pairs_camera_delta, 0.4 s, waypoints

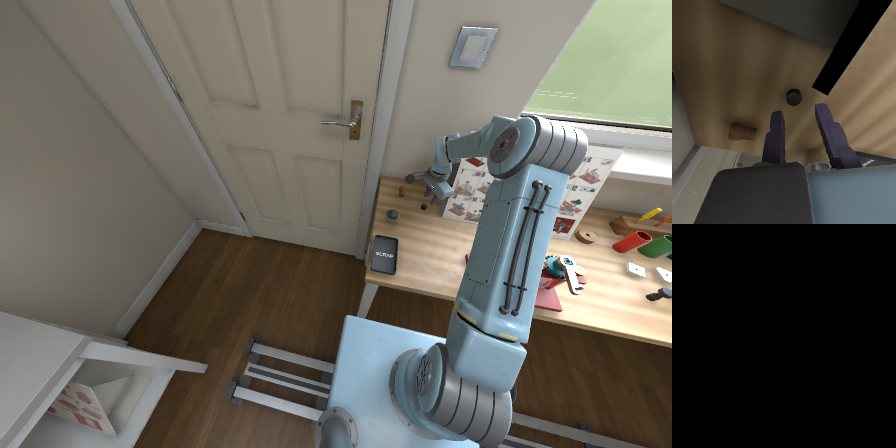R 341 -108 828, 1 60 80, 31 76 -57, 32. Base. Camera 660, 0 -60 -80

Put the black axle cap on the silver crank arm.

position x=-2 y=+4 z=+11 rotation rx=+0.2 ry=+0.0 rz=+0.0 | base forward=+0 left=+0 turn_left=+0.0
